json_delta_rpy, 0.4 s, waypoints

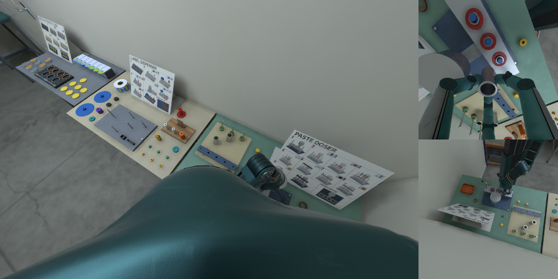R 199 -252 190, 1 0 -100, 22 98 0, 28, tips 0 -23 152, 19 11 152, -20 12 152. Base. Camera 95 -8 842, 49 -6 -87, -12 -99 0

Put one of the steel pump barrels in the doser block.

{"arm": {"position": {"x": -65.1, "y": -20.0, "z": -10.4}, "rotation": {"roll": 0.3, "pitch": 0.4, "yaw": 1.0}, "grip": 0.09, "thumb": {"thumb_x": 0.0, "thumb_y": 20.1, "thumb_z": -9.6}, "index": {"index_x": -22.0, "index_y": -14.0, "index_z": -13.0}, "middle": {"middle_x": 23.0, "middle_y": -15.0, "middle_z": -14.0}}}
